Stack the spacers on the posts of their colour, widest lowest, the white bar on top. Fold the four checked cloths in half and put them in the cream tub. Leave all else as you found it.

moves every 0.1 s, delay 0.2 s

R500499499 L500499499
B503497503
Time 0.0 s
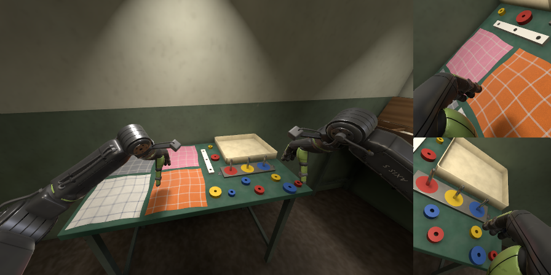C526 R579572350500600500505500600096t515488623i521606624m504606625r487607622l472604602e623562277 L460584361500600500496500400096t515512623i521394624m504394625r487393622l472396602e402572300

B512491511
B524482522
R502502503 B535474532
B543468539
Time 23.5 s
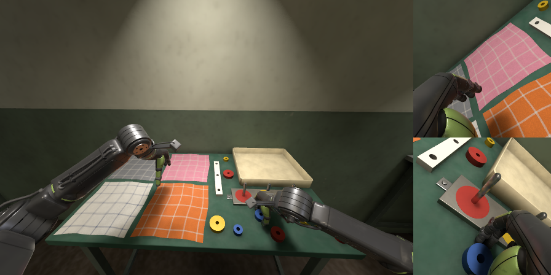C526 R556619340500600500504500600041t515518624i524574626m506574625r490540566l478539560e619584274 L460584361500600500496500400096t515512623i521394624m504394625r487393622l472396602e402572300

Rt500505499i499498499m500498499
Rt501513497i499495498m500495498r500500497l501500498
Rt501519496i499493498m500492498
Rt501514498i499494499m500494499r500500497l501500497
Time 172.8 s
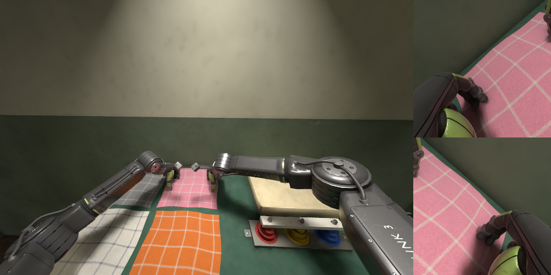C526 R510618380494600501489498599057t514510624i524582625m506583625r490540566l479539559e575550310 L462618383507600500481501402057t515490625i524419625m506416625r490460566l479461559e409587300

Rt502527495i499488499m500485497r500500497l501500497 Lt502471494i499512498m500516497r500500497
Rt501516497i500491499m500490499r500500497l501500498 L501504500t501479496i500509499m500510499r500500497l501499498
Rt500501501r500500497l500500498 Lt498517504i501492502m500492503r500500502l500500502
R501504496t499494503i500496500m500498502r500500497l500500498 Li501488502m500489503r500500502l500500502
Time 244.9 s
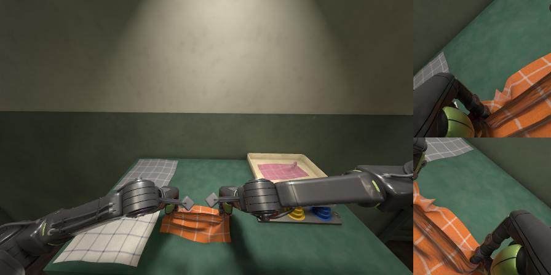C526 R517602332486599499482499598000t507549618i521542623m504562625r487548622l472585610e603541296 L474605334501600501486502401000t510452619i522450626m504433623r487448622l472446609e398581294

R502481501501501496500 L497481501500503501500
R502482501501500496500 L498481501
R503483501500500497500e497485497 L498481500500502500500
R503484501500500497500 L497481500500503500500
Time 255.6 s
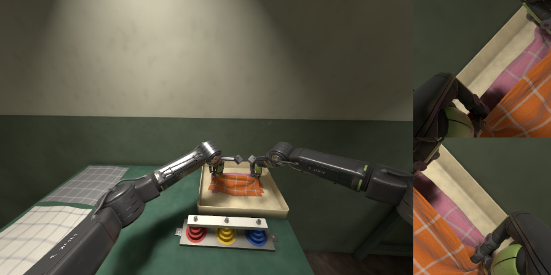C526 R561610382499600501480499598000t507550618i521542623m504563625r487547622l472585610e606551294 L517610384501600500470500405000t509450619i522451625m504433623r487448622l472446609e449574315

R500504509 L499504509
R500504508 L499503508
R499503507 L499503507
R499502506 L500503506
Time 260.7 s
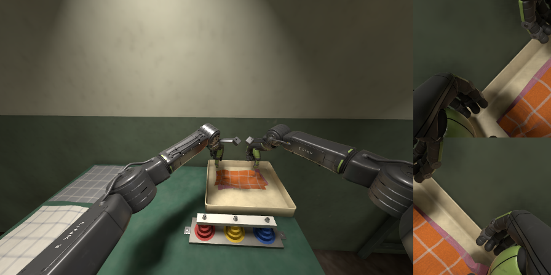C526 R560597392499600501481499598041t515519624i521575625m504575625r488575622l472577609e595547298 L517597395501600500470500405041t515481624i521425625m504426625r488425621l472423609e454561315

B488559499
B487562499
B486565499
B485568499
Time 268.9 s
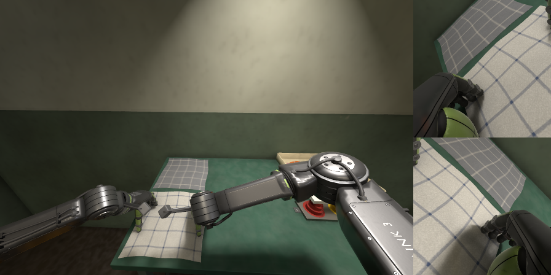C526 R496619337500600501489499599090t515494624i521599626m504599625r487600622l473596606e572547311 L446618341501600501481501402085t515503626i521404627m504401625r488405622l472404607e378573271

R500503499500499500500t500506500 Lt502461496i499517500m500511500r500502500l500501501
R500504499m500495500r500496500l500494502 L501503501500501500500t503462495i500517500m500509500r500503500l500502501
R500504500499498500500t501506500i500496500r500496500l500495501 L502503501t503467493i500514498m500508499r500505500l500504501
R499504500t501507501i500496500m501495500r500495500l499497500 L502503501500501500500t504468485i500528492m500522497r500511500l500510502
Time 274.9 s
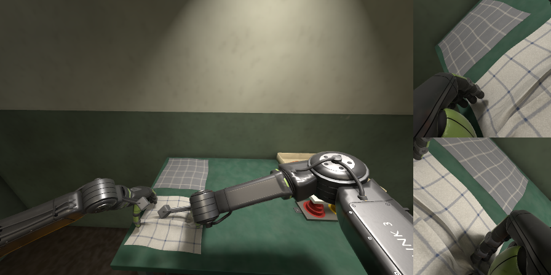C526 R495618337501600501487499599005t515529623i521543623m504555624r487547621l472549609e572547311 L447613340501600500478500403080t515501624i521406626m504406625r487405622l472405607e378572272

Rt505535483i497481489m501494498
Rt505535483m501494498
Rm501493497
Ri497480489m500493497
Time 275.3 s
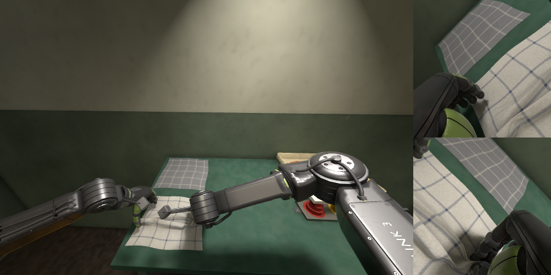C526 R495619337500600501487499599000t515533622i521546624m504551623r487547621l472549609e572547311 L447613340501600500478500403080t515501624i521406626m504406625r487405622l472405607e378572272

Rt505535483 Lt500494500i500505500m500506500r500506500l500505502
R501499501 L501499498500499500500t500488500i500511500m500512500r500512500l500510502
R501499501500499501500t505536483m500492497 L502499497
R501498500500499502500 L502499496500498500500t500491500i500504500m500502500r500505500l500504500
R501497499500498502500 L502499495500498500500t500498500i500502500m500502500r500502500l500501500
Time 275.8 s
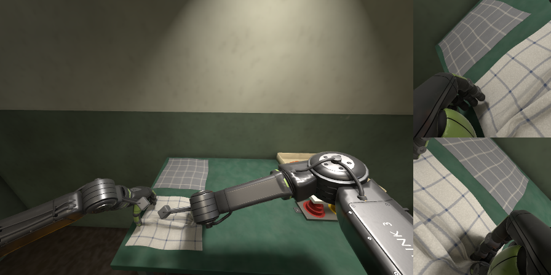C526 R495619338500600501486499599000t514533623i521546624m504551623r487547622l472549609e572547310 L447613340501600500479500402060t515491625i521416626m504416626r487416622l473414609e379572272

R501497500500498502500t506536482m501491496 L502500494500497501500t500490499i500506499m500504499
R500496499500498502500 L502501494500497501500t501478497i500513499m500509499
R500496499500497502500 L503502494500497500500t500502500i501500500m499500500
R500496499500497502500t505537482 L502503495500497500500m500497500
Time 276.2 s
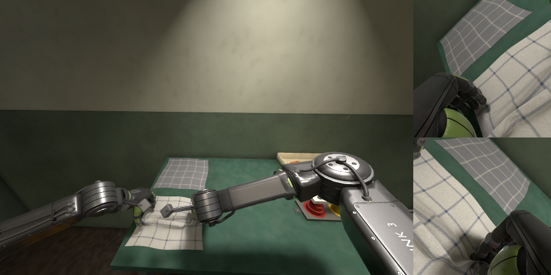C526 R495618337497600500484499599000t515534623i521547624m503550624r487547622l472549609e574547310 L447614338500600500483500402043t515480624i521423625m504421625r487417622l473415609e379572272

R501496499500498502500 L502503497500497500500i500493500
R501497499500498502500m502491496 L502503498
R500497500500498502500 L501503498500498500500
L501502499
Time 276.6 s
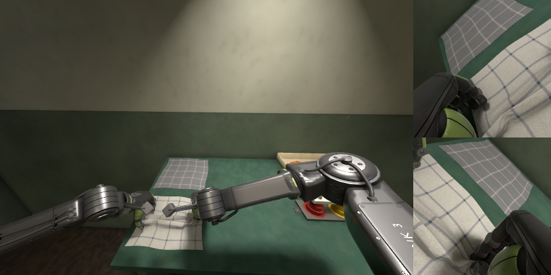C526 R495617337494600500480499598000t515534623i521547625m502550624r487547622l472549609e577547309 L448615337500600500486500401055t515488624i521418625m504418625r487417622l473415609e379573272

R501498499500500501500m503490495 L501501499
hold
hold
Rt505537481
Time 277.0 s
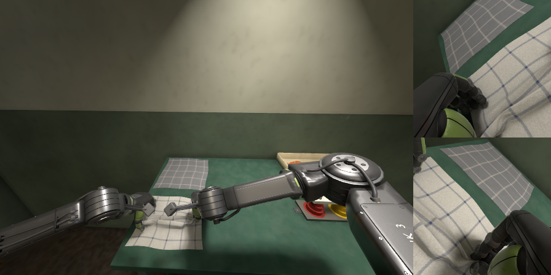C526 R495616337493600500479499598000t515534623i521547625m506551625r487547622l472549609e577547309 L448616336501600500488500401056t515489624i521418625m504418625r487417622l473415609e379574272

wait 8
L501500497
L501501496
L500501497
L500501499
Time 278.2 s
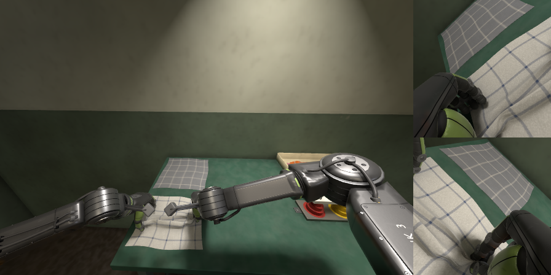C526 R495616337493600500479499598000t515534623i521547625m507551625r487547622l472549609e577547309 L448617336501600500488500401056t515489624i521418625m504418625r487417622l473415609e379574272

L501502500
hold
L501501499
L501501498
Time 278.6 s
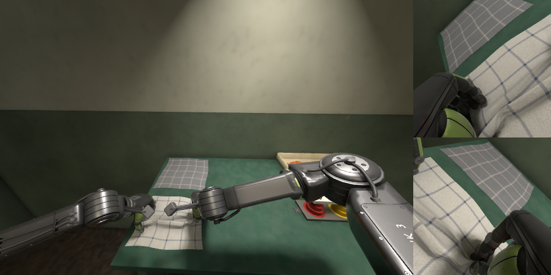C526 R495616337493600500479499598000t515534623i521547625m507551625r487547622l472549609e577547309 L448618336501600500488500401056t515489624i521418625m504418625r487417622l473415609e379574272

L501502498
Lm500500501
L501501499t500501500i500499500r500499500l500499500
Lt500514500i500487500m500486501r500487500l500492499
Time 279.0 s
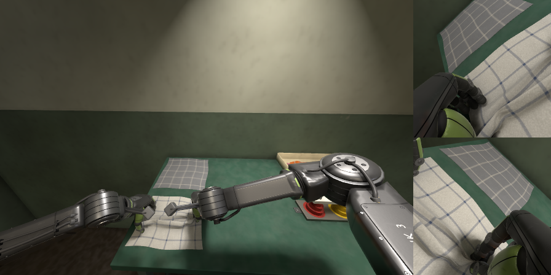C526 R495616338493600500479499598000t515534623i521547625m507551625r487547622l472549609e577547309 L448618336501600501488501401056t515489624i521418625m504417625r487417622l473415609e379574271

Lt500527497i500477499m500471499r500476500l500484495
Lt500526496m500468498
Lt500514498i500489499m500468497l500489494
Lt500502500m499480496
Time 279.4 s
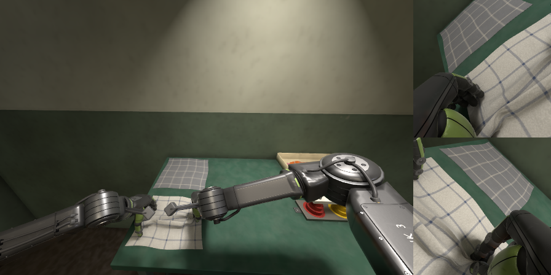C526 R495616338493600500479498598000t515534623i521547625m507551625r487547622l472549609e577547309 L448618336501600501488501401096t515511623i521397625m504398625r487396622l473401605e379574272

Lt500497501
Lm499497499
L501499499m500501500
L500500499m500504501
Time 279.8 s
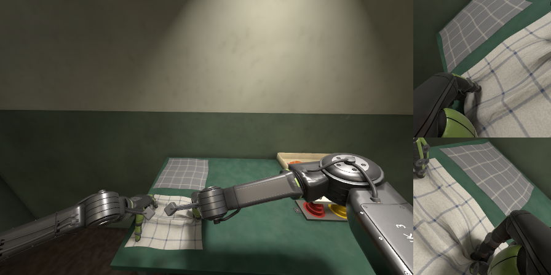C526 R495616337493600500479499598000t515534623i521547625m507551625r487547622l472549609e577547309 L448619336501600500488500401096t515513623i521393624m504381622r487393622l473399604e379574271

Lm500506502
Lm500507502
L501501499i500502500m500508502
Lm500509502
Lt500498501m500510503
Lm500512503
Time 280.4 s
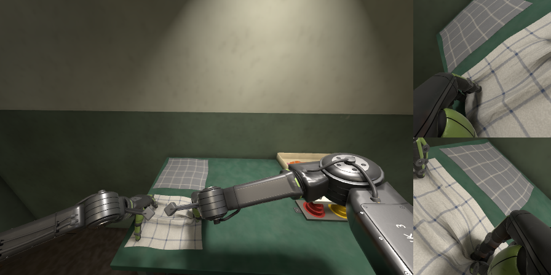C526 R495616337493600500479499598000t515534623i521547625m507551625r487547622l472549609e577547309 L448619336501600501488501401096t515514622i521395624m504385623r487393622l473399604e379574271

Li500499501m500512503
Lm500513502
Lt500498500i500499500m500513502
Lt500498500m500513502
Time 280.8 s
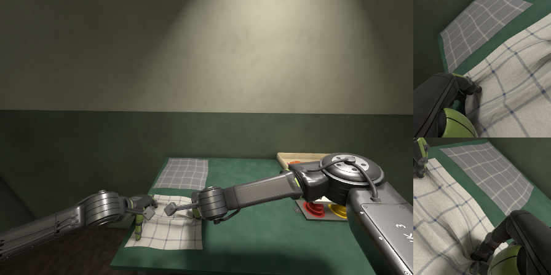C526 R495616337493600500479499598000t515534623i521547625m507551625r487547622l472549609e577547309 L448618336501600501488502401096t515513623i521394624m504389625r487393622l473399604e379574271

Lm500512502
Lt500498500m500512502
Lt500501500
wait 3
Lm500511501
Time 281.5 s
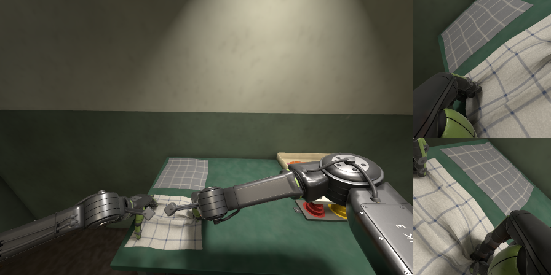C526 R495616337493600500479499598000t515534623i521547625m507551625r487547622l472549609e577547309 L448618336501600502488502401096t515512623i521394624m504395625r487393622l473398603e379574271

hold
Lm500511502
hold
Lm500509502
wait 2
L500501497
L500499497t500490502i500508502m500504501r500506500l499505503
L501497498i500510501m500501500r500512500
L501495499t500491501m500498499r500511500l500505502
L501493502t500495500i500505500r500504500l500504502
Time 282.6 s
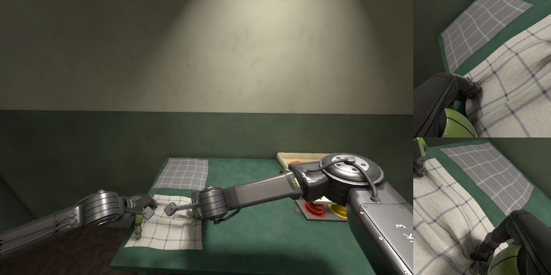C526 R495616337493600500479499598000t515534623i521547625m507551625r487547622l472549609e577547309 L448618336501600501488501401091t515505624i521401625m504397626r487399622l472402606e379574271

L501493504t500496500i500504500r500503500
L501495506t500493501i500506501m500503501
L501497508t501476500i500514501m500510501r500503500
L501498508t500500499i500499500m500511500
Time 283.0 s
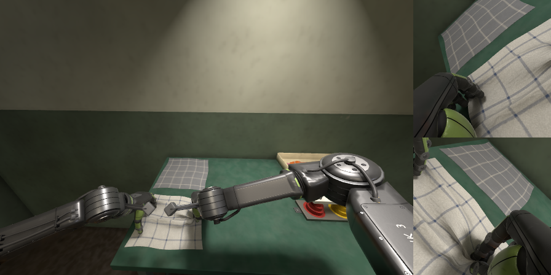C526 R495616337493600500479499598000t515534623i521547625m507551625r487547622l472549609e577547309 L448616338501600500488500401082t515498625i521408625m504395625r487406622l472406608e379574273

L501499507t500494500i500503500m500502500r500502500l500501500
L501500507t499513499i500493499m500504499r500500499l500499500
L501501505m500503500r500499500
L501501503r500499500l500499500
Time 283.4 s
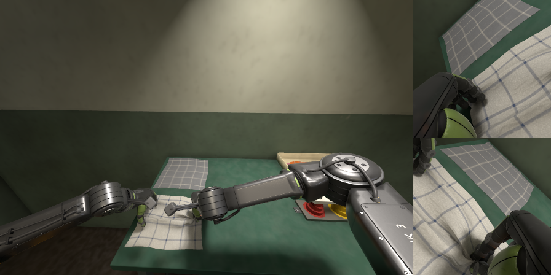C526 R495616337493600500479499598000t515534623i521547625m507551625r487547622l472549609e577547309 L448616341501600500488500401068t515491625i521412626m504403626r487408622l472407608e381575275

L501502501
hold
hold
hold
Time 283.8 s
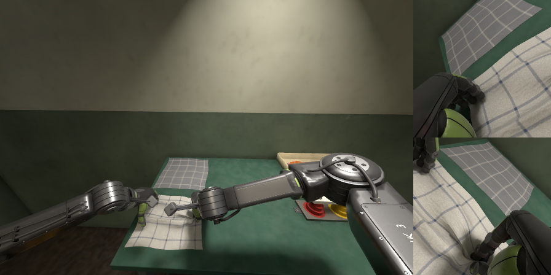C526 R495616337493600500479499598000t515534623i521547625m507551625r487547622l472549609e577547309 L448617342501600500488500401076t515499624i521408625m504407626r487407622l472406607e381575275

L501500499501500500500
L501501501
L501502501501500500500
L501502500
L501502499
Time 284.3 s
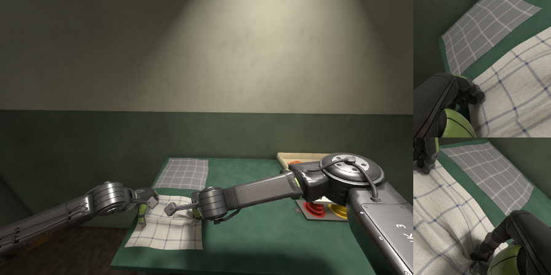C526 R495616337493600500479499598000t515534623i521547625m507551625r487547622l472549609e577547309 L448618343501600501488501401076t515499624i521408625m504407626r487407622l472406607e381576275

L501502499
hold
L501502499
hold
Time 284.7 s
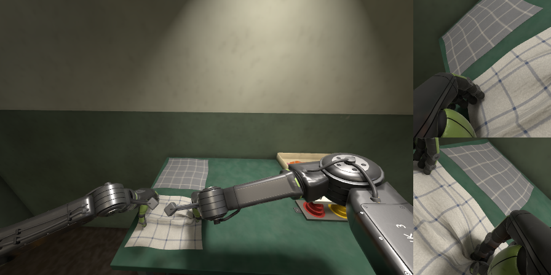C526 R495616338493600500479499598000t515534623i521547625m507551625r487547622l472549609e577547309 L448618343501600502488502401076t515499624i521408625m504408625r487407622l472406607e381576275

hold
L501503499
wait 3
L501502498
hold
L501502499500500500500t501499501
Lm500499501
Lt501494500i500506500m500505500r500505500l500504502
Lt501496500
Lr500505500
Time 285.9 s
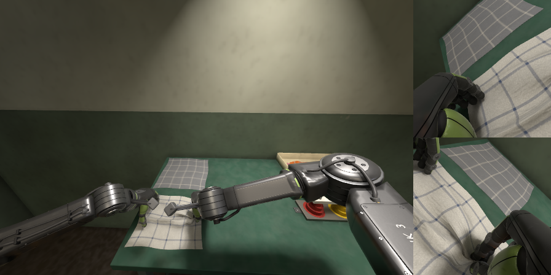C526 R495616338493600500479499598000t515534623i521547625m507551625r487547622l472549609e577547309 L448618344501600502488502401075t515499625i521409625m504409625r487408622l472407608e381576275

Lt500494500i500505500m500505500r500505500l500506501
Li500505500m500505500r500505500
Li500505500m500501500r500505500l500505500
Lt501493500i500505500r500505500l500503500
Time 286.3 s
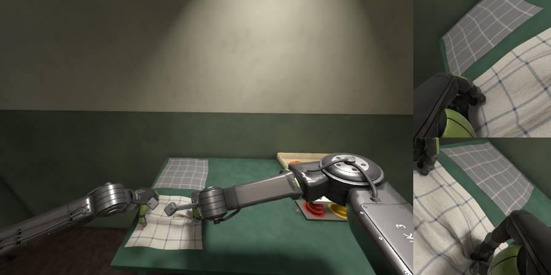C526 R495616338493600500479499598000t515534623i521547625m507551625r487547622l472549609e577547309 L448618344501600502488502401069t514498624i521417625m504410625r488415622l472415610e381576275

Li500505500r500505500l500503500
Lt501493500i500505500r500505500l500504500
Lt501492500i500505500r500505500
Li500505500r500505500l500503500
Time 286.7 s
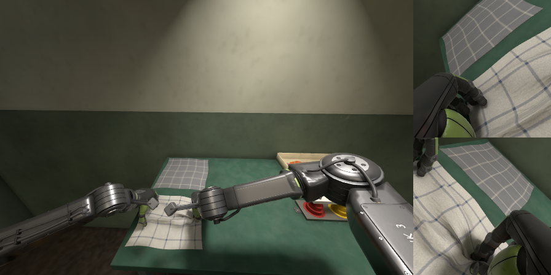C526 R495616338493600500479499598000t515534623i521547625m507551625r487547622l472549609e577547309 L448618344501600502488502401065t515496624i521422625m504410625r488421622l472419610e381576275

Lt500497500i500505500r500505500l500504500
Li500505500r500505500
Lt500498501i500505500r500505500l500504500
L500503498i500506500r500505500l500504500
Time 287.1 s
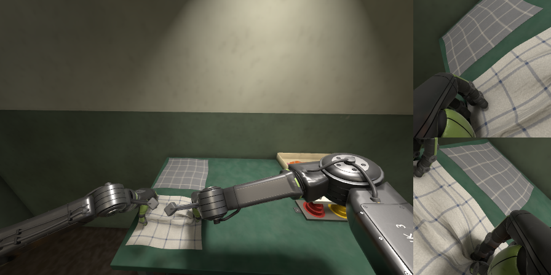C526 R495616338493600500479499598000t515534623i521547625m507551625r487547622l472549609e577547309 L448618344501600502488502401062t515495624i521426626m504410625r488427622l472423610e381576275

Li500506500r500505500l500504500
L500503498i500506500m500499500r500505500l500504500
L501502499i500507500r500505500l500505500
Lt500499500i500507499r500505500l500505500
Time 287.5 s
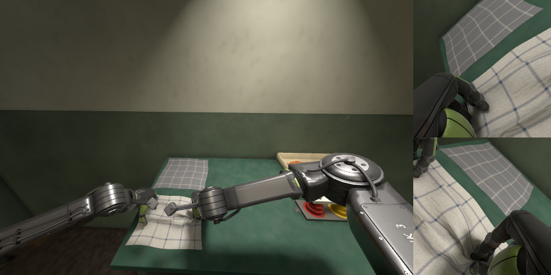C526 R495616338493600500479499598000t515534623i521547625m507551625r487547622l472549609e577547309 L448618344501600502488502401059t515495624i521431626m504411625r488433622l472428610e381576275

Lt500498500i500504499m500501500r500499500l500499500
Lt501482499i500510497m500505500r500492500l501495500
Lt502467495i500516494m500510499
Lt504455489i499521492m500514498r500496500l500499500
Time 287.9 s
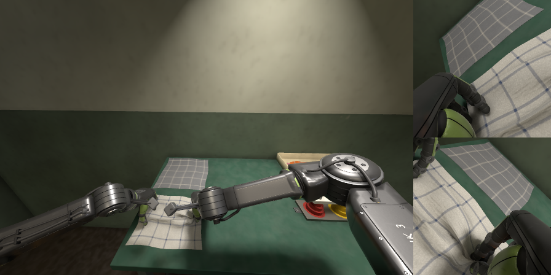C526 R495616337493600500479499598000t515534623i521547625m507551625r487547622l472549609e577547309 L448618343501600502488502401053t514493624i521437625m504411625r488434622l472429610e381576275

L500502500t504459487i499518493m500514498r500504500l500505500
Lt503476490i499515496m500514498r500509500l500510500
L501501498t503479491i499516496m500512499r500510500l500509500
Lt504478491i499519494m500509499r500509500l500508499
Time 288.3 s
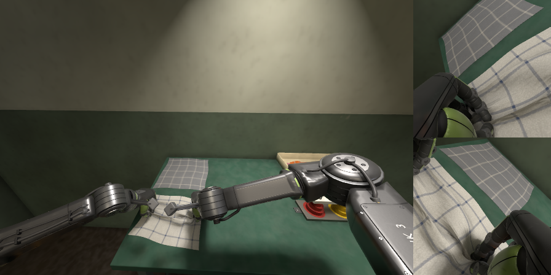C526 R495616337493600500479499598000t515534623i521547625m507551625r487547622l472549609e577547309 L448618343501600502488502401009t515462620i520450622m504426623r488433622l472432610e381576275

L501502498t504476488i498522491m500508499r500508500l500507499
Lt505474487i497523489m500507499r500507500l500507500
Lt506472487m500506500r500506500l500506500
Lt506471487m500505500r500506500l500506500
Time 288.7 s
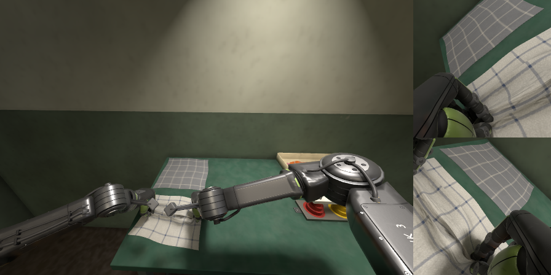C526 R495616337493600500479499598000t515534623i521547625m507551625r487547622l472549609e577547309 L448618344501600503488503401002t513462621i521453624m504438622r487444622l472442609e381576275

Lt507471486m500505500r500505500l501505500
Lt507472486m500505499r500505499l501504500
Lt507472485r500505499l500503500
Lm501505498l500503500
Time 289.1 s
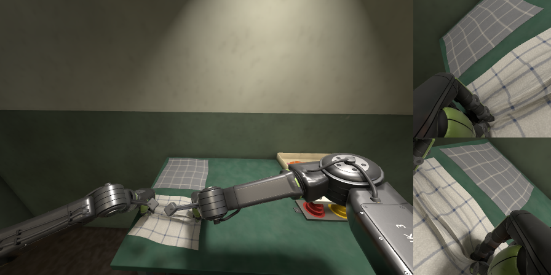C526 R495616338493600500479499598000t515534623i521547625m507551625r487547622l472549609e577547309 L448618344501600503488503401000t512459621i522453625m504442623r487449622l473449609e381576275

Lt507472485
hold
hold
R501495500 L501498497
R500490500 L501493497
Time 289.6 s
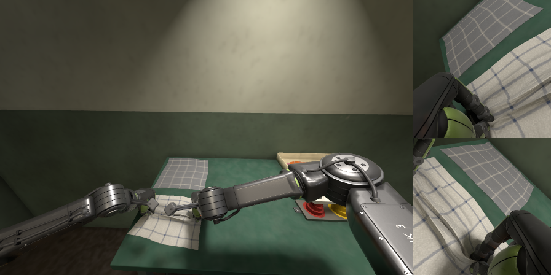C526 R495616338493600500479499598000t515534623i521547625m507551625r487547622l472549609e577547309 L448618344501600503488503401000t512458621i522452625m505442622r487453621l472451609e381576275

R500485500 L500487499
R501483499 L500483499
R502482500500501500500 L501480499t509476487m500506498
R502480500 L501479499499501500500
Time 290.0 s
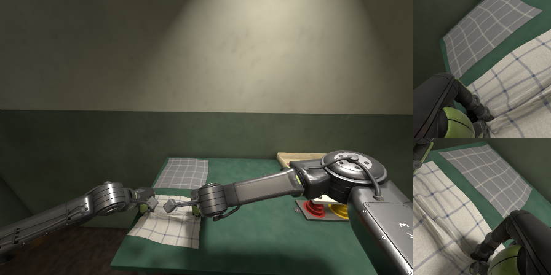C526 R494612338493600500479498598000t515534623i521547625m507551625r487547622l472549609e578544308 L448615343501600502488502401000t510453619i521455624m505441623r487453621l472452609e381575275

R501479501 L500478499i497516491
R501477501 L500477499m500509497
R501475501500501500500 L500475498
R502474500 L501473498500501500500
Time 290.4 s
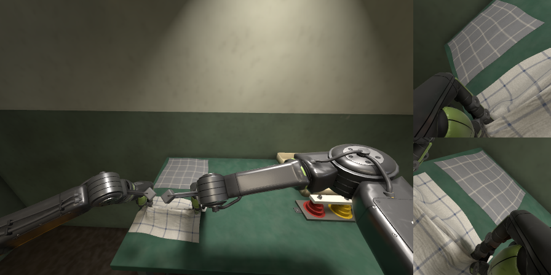C526 R494604338493600500480499598000t515534623i521548625m507551625r487547622l472549609e578539307 L448606343501600501487501401000t510450618i521458623m504439624r487453621l472452609e381572277

R501472500 L501471498t508483490
R500471500500500500500 L502470499499501500500i498511493
R501470501500501500500 L502469499499501500500
R503470502 L503469499
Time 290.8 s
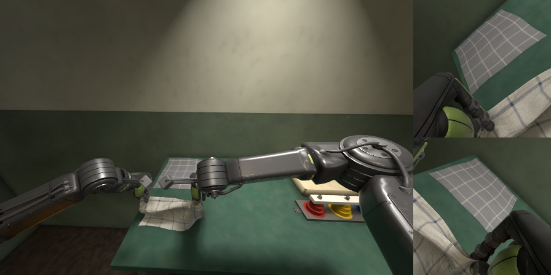C526 R494592339493600500481499598000t515534623i521548625m507551625r487547622l472549609e579533306 L448595342501600501486501401000t510447617i520462621m504439625r487453621l472452609e382568279

R508471504 L507469500
R514473506 L513471503
R521479510 L520476507e516489523
R525485512 L526482510
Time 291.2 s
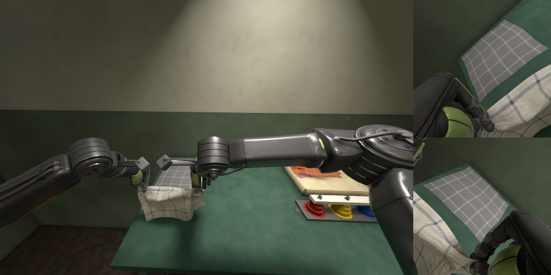C526 R497580340493600500482499598000t515534623i521548625m507551625r487547622l472549609e582528303 L451582342502600500485501401000t510447616i520463620m504439625r487453621l472452609e386565286

R529491512 L529488511
R530494512 L530494512
R530496512 L531496512
R530497512 L531497512
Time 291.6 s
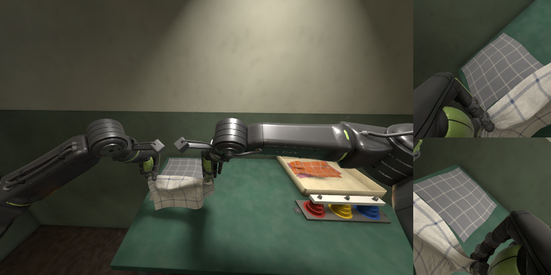C526 R507574345493600500482499598000t515534623i521548625m507551625r487547622l472549609e591528299 L461575347502600500485500401000t510447616i520463620m504439625r487453621l472452609e395561297

R530497512 L531497512
R530497513 L531497513
R530497512e516502490 L530497512
R529497512 L529497512
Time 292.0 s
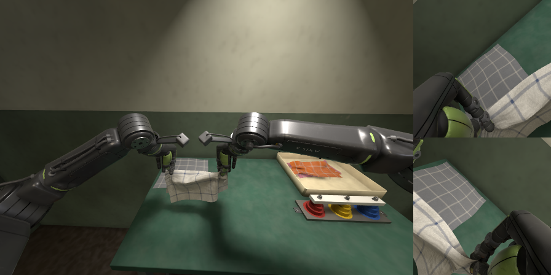C526 R522573352493600500482499598000t515534623i521548625m507551625r487547622l472549609e599531295 L476574353502600500485500401000t510447616i520463620m504439625r487453621l472452609e407560305

R528496511 L528497511
R527497511500500499500 L528497511
R526497511 L527497511
R525497511 L526497511
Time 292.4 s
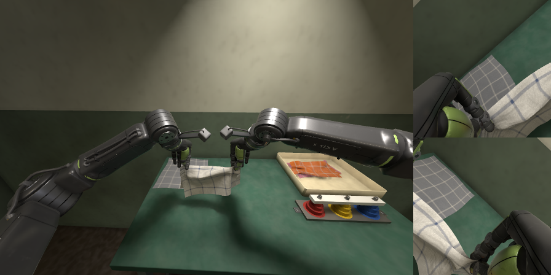C526 R533572356493600500482499598000t515534623i521548625m507551625r487547622l472549609e606533291 L487574358502600499485500401000t510447616i520463620m504439625r487453621l472452609e419558311

R524497510 L525497510
R523497509 L523497509
R522497509e504503498 L522497509e520493505
R520497509e506504496 L520498508
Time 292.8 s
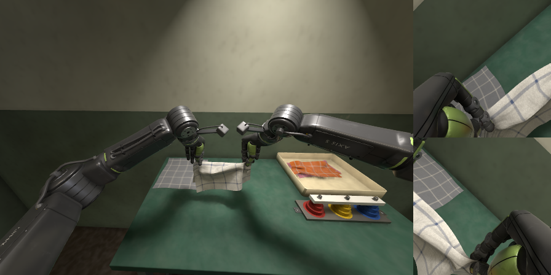C526 R544572361493600500482499598000t515534623i521548625m507551625r487547622l472549609e610535288 L498573363501600499485500401000t510447616i520463620m504439625r487453621l472452609e430556315

R518497508e505503496 L519498507
R517498507e504503497 L517498507
R515497506e503503498 L515497507
R513497505e503503498 L513497506
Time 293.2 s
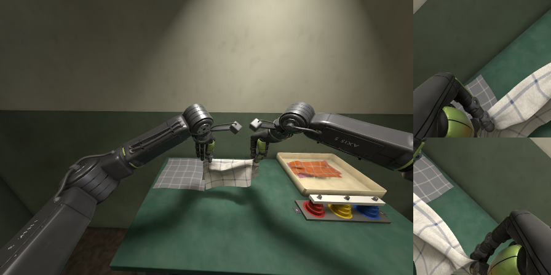C526 R553571365493600500482499598000t515534623i521548625m507551625r487547622l472549609e612536286 L507572367501600499485500401000t510447616i520463620m504439625r487453621l472452609e438554316

R511498504e502500498 L511498504
R509498503e501500499 L509498503
R505498502 L505499501
hold
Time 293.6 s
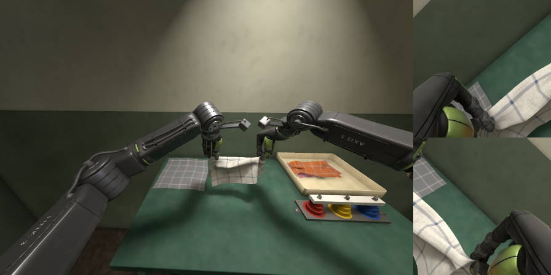C526 R558571368493600500482499598000t515534623i521548625m507551625r487547622l472549609e613536285 L513572370501600500485500401000t510447616i520463620m504439625r487453621l472452609e444553317

hold
hold
hold
hold
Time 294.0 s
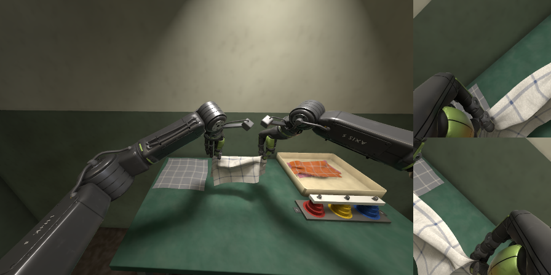C526 R559570368493600500482499598000t515534623i521548625m507551625r487547622l472549609e613537285 L514572370502600500485500401000t510447616i520463620m504439625r487453621l472452609e444552317

R498498498 L498499499
R497498498 L497499499
R497498499
hold
hold
